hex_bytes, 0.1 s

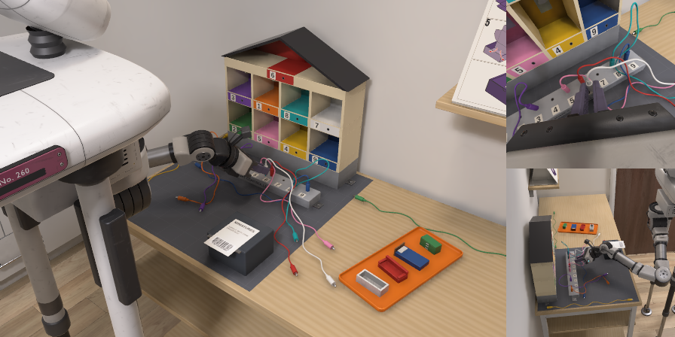R 14 786 1244, 70 58 41, 51 -1 -86, 10. Base. Camera 865, -1 53 85, 100 2 0

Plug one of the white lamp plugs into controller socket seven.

86E838888800800800FFF800800800
